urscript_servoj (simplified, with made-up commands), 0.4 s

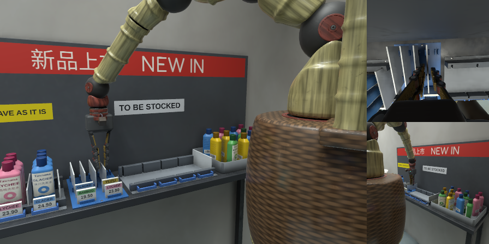R joints -11 49 30 57 0 43 35, 735 132 75, 0 0 -100, -42 -91 0, 18. Torso joints 416. Base. Camera -35 662 368, 58 -80 -16, -81 -59 0
servoj([-0.1835, 0.8590, 0.5229, 1.0028, 0.0001, 0.7530, 0.6125])
rq_move(220)
set_torso([0.416])
set_base([0.000, 0.000, 0.0000])

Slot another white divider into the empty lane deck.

servoj([-0.1832, 0.8720, 0.5261, 0.9972, 0.0002, 0.7390, 0.6121])
